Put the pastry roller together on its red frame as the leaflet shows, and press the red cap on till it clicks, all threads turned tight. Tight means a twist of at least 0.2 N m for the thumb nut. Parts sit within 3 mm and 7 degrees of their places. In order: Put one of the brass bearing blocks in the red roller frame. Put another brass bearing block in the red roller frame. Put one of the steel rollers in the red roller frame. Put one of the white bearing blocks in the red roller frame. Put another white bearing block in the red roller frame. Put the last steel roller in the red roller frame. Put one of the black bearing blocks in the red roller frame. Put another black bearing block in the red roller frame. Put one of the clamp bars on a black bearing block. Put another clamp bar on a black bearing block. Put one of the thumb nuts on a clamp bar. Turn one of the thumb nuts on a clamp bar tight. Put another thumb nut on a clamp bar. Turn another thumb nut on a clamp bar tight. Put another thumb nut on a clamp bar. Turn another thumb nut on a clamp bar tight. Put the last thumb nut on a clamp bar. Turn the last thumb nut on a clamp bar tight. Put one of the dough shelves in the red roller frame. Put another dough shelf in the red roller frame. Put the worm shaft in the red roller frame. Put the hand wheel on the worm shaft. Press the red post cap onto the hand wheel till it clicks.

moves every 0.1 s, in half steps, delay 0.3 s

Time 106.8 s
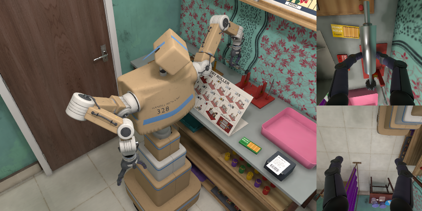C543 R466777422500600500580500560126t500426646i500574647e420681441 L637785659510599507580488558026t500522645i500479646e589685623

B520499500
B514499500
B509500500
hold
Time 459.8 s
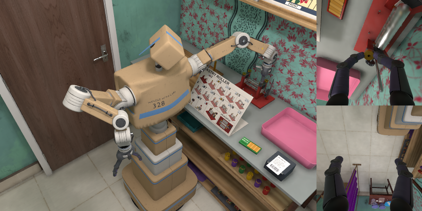C543 R457777438500600500580500560126t500426646i500574647e411682457 L674794616500600499551501586018t500517645i500482646e617703609

L494496502500606500500
L494494502500604498500
L494496502500606500500
L496496502500606500500
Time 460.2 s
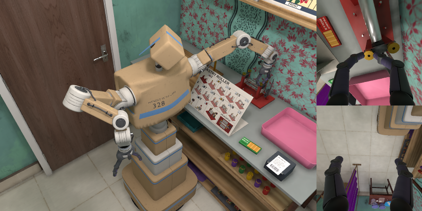C543 R457777438500600500580500560126t500426646i500574647e411682457 L674794616499600499597501524018t500517645i500482646e617701606

L496494502500606500500
L494494502498608500500
L496496502498602500500
L496496502500592500500e510512481
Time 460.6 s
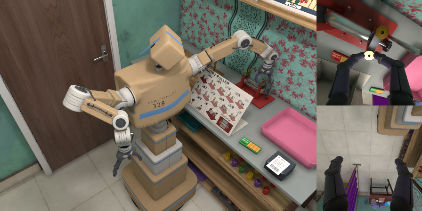C543 R457777438500600500580500560126t500426646i500574647e411682457 L674794616499600500580501440018t500517645i500483646e618700602

L494494502500574498500
L494494502500546500500
hold
hold
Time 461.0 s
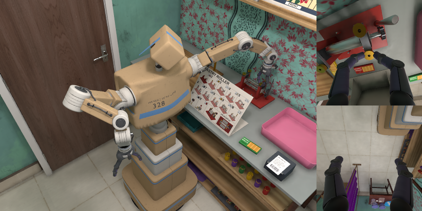C543 R457777438500600500580500560126t500426646i500574647e411682457 L674794616499600501527501404018t500517645i500483646e619701599

L496496502498536500500
L496496502498574500500
L496494504500588498500
L496494502500584498500
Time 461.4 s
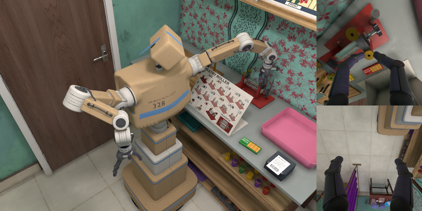C543 R457777438500600500580500560126t500426646i500574647e411682457 L674794616499600501506501400018t500517645i500483646e619702598

L496496502500554500500
L496494502500518500500
hold
L496494502500500500500
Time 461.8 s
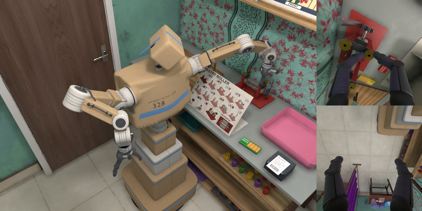C543 R457777438500600500580500560126t500426646i500574647e411682457 L674794616500600501450501414018t500517645i500483646e620704596

hold
L496494502500504500500
L496494502500534500500
L496494502500568500500
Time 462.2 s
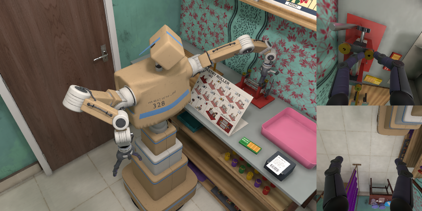C543 R457777438500600500580500560126t500426646i500574647e411681457 L674794616500600501442501419018t500517645i500483646e620704596

L496494502500582500500
L496494502500580500500
L496494502500552500500
L496494502500518500500
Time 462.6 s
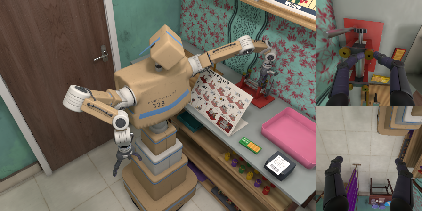C543 R457777438500600500580500560126t500426646i500574647e411681457 L674794616500600501418501442018t500517645i500483646e621706595

hold
hold
L496494502500518500500
L496494502500538500500
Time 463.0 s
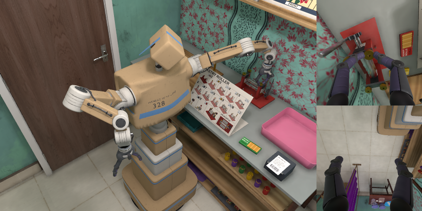C543 R457777438500600500580500560126t500426646i500574647e411682457 L674794616500600501405501470018t500517645i500482646e622707595

L496494502498546500500
L496494502498542500500
L496494502500528500500
hold
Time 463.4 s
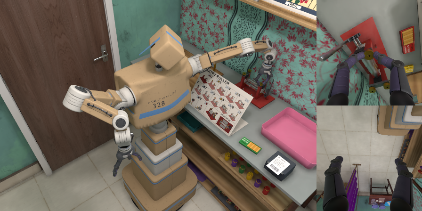C543 R457777438500600500580500560126t500426646i500574647e411682457 L674794616500600501401500487018t500517645i500482646e622709595

hold
Lt500474487i500538478
Lt500491497i500515495
Lt500501500i500499500
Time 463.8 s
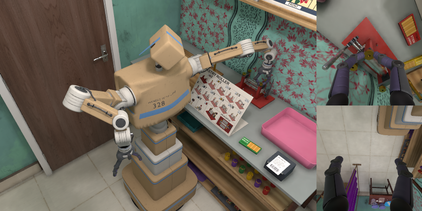C543 R457777438500600500580500560126t500426646i500574647e411682457 L674794616500600501400500503018t500517645i500482646e622709595

Lt500503500i500498500
Lt500505500i500496500
L498498500t500506500i500496499
Li500496499
Li500498499
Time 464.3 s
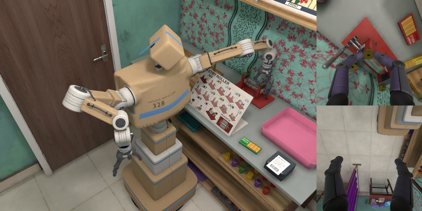C543 R457777438500600500580500560126t500426646i500574647e411681457 L674794617500600501400500504026t500520646i500478647e622709596

L498492500i500499500
L498476500
L494460504500498500500
L483458513500488500500
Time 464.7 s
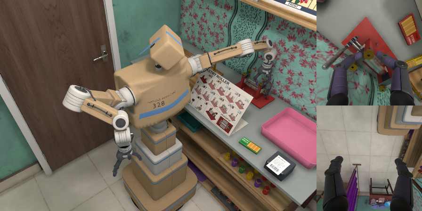C543 R457777438500600500580500560126t500426646i500574647e411681457 L674794616500600500400500504033t500525646i500475646e622710596

L470466526498474502500i500501500
L446478546496450506500
L427488565497428508500
L410494579497412510500
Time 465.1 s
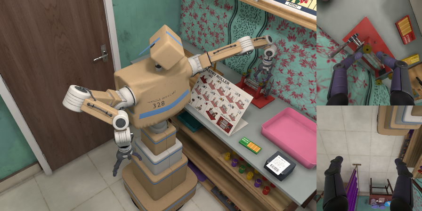C543 R457777438500600500580500560126t500426646i500574647e411681457 L672787618500600500400500498034t500525646i500475646e621706596

L403498587499406512500
L401506591501402516500
L401510589503402516500
L399518589503404516500
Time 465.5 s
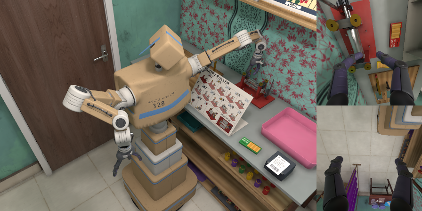C543 R457777438500600500580500560126t500426646i500574647e411681457 L654785635495600495422493438033t500525646i500476646e616697603

L401524587505406518500
L403528587506406521500
L407528585508410521500
L412526579511416519500
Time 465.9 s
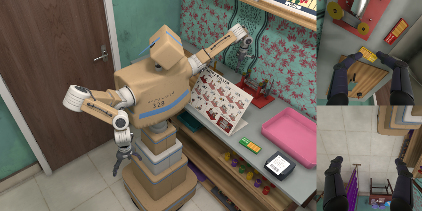C543 R457777438500600500580500560126t500426646i500574647e411681457 L632790654487599490485488402033t500525646i500476646e610696618

L427520567511430517500
L444514550509448513500
L463508533505466508500
L483502517504484506500
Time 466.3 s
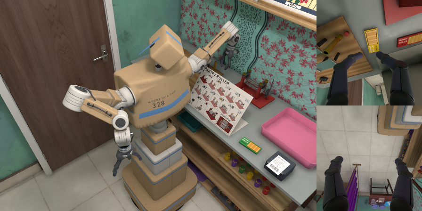C543 R457777438500600500580500560126t500426646i500574647e411681457 L616795669482597486540494409033t500525646i500476646e604700630

L494498506
L498496502502500500500
hold
B499500500
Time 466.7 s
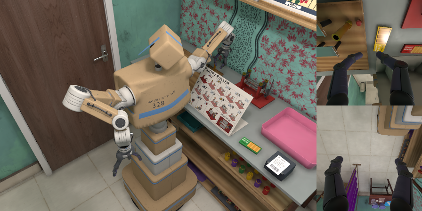C543 R457777438500600500580500560126t500426646i500574647e411681457 L609798675479596484560500420033t500525646i500476646e599703637

B492499500
B479498500
B465497501
B454496501
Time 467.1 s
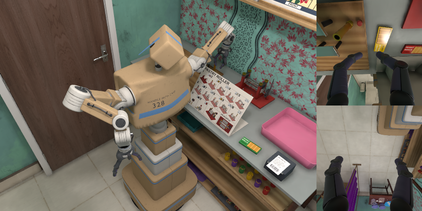C543 R457777438500600500580500560126t500426646i500574647e411681457 L609797675479597485560500420033t500525646i500476646e599703637

B445496501
B443496501
B443495501
B448495501
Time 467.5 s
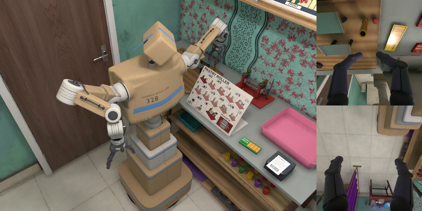C543 R446777451500600500580500560126t500426646i500574647e401681468 L597798688479597485560500420033t500525646i500476646e589703648

B457496501
B471498501
B485499501
hold
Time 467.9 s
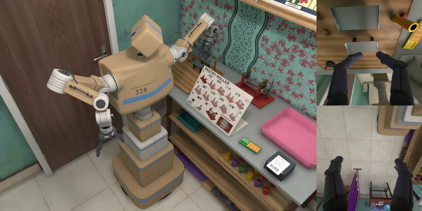C543 R429777469500600500580500560126t500426646i500574647e384681487 L580798708479597484560500420033t500525646i500476646e571703668

hold
hold
hold
L498506502t500504500i500495500
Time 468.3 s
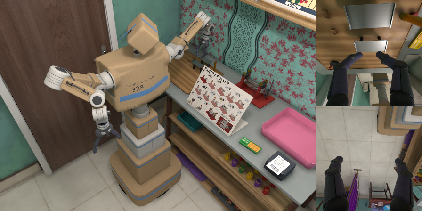C543 R428777471500600500580500560126t500426646i500574647e382681490 L578798710479597485560500420033t500525646i500476646e568703671

L500514498t500516500i500484500
L500518496t500527500i500472500
L500516498500500498500t500535500i500465500
L498514500t500532501i500464500
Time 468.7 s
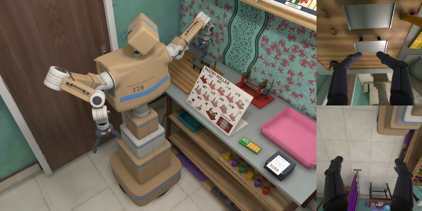C543 R427777472500600500580500560126t500426646i500574647e382681490 L578799710479597484560500420038t500527646i500473646e568703672

L496510500t500521500
L498506500
L498504502t500505499
Lt500502500
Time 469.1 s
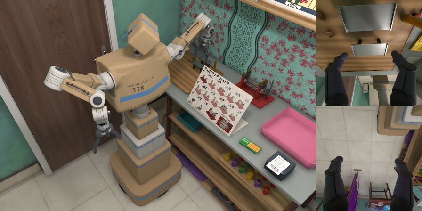C543 R428777471500600500580500560126t500426646i500574647e382681490 L579803709480597484560500420126t500571647i500429647e569706672

L498498500t500501500
hold
hold
L494514498500498500500
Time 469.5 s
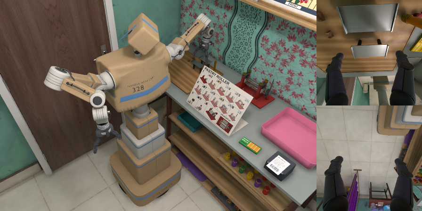C543 R428777471500600500580500560126t500426646i500574647e382681490 L579804710480597484560500420126t500575646i500426647e569707672

L490530495
L490532495
L490524497
L492516497
L494510498
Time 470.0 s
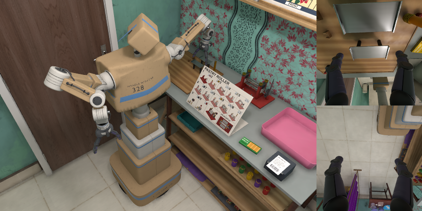C543 R428777471500600500580500560126t500426646i500574647e382681490 L578807709480597484561500421126t500575646i500426647e569709673

L496504500
L498500500
hold
hold
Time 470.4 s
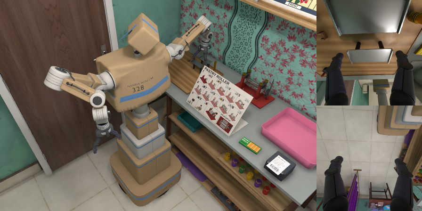C543 R428777471500600500580500560126t500426646i500574647e382681490 L577812708480597484561500421126t500575646i500426647e570711673

Lt500494500i500506500
Lt500488500i500512500
Li500511500
Lt500491499i500510499
Lt500495500i500503500
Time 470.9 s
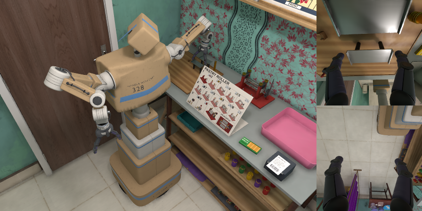C543 R428777471500600500580500560126t500426646i500574647e382681490 L577812708480597484561500421120t500568647i500432647e570711673

Lt500498502i500510502
Lt500482504i500534502
Lt500465502i500556494
L498494500t500459499i500559490
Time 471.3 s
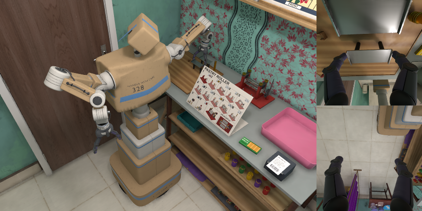C543 R428777471500600500580500560126t500426646i500574647e382681490 L577812708480597484561500421109t500563646i500437646e570711673

L498476500t500457498i500560488
L498452500t500456497
L497428494500496500500t500457497i500561487
L499416486500492500500t500458497
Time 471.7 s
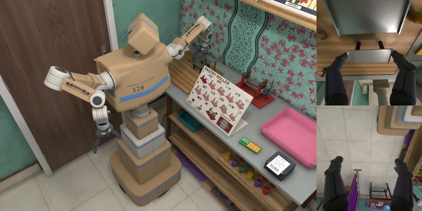C543 R428777472500600500580500560126t500426646i500574647e382681490 L577810708480597484561500421105t500562647i500441648e570710673

L505426464500480502500
L513448443500466502500
L521464417498450500500
L529474400498440500500
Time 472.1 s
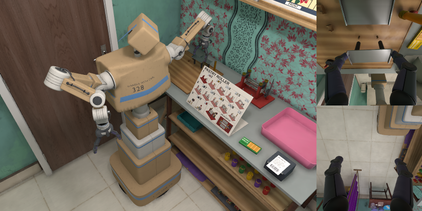C543 R427777471500600500580500560126t500426646i500574647e382681490 L578795705481597484567501425105t500562647i500441647e569698667

L533478394498434500500
L537480397498432500500
L542482405498434500500
L548484406498434500500
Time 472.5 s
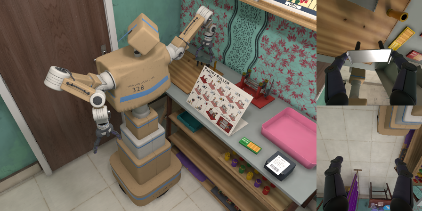C543 R428777471500600500580500560126t500426646i500574647e382681490 L583790687488597478589501453105t500562647i500441647e568689661

L552490412496434500500
L555492416496432498500
L559494425498434498500e496486480
L562494429500432500500e504490474
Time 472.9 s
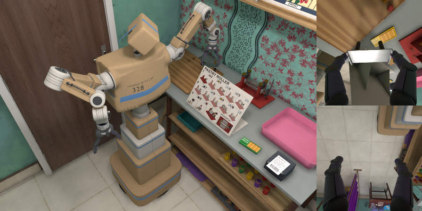C543 R428777471500600500580500560126t500426646i500574647e382681490 L593787666500597474600501501105t500562647i500441647e563679653

L564494435498434500500e508494477
L565492439498432498500
L561494443498432498500e511500487
L559496447498434498500e510508503
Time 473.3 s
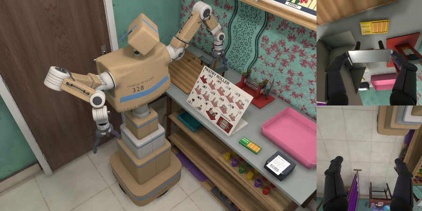C543 R428777471500600500580500560126t500426646i500574647e382681490 L607787650512597477587500549105t500562647i500441647e562676649

L560496451500432498500e513518515
L560494457500434498500e521526516
L561492461500432498500e533534509
L563494465500432498500e543536492
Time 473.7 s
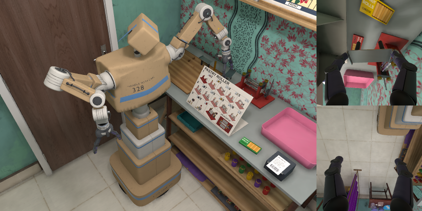C543 R428777471500600500580500560126t500426646i500574647e382681490 L623787637523596487548500588105t500562647i500441647e565677647

L559494469500434498500
L556494473500434498500
L554494474500434498500
L554496476500434498500
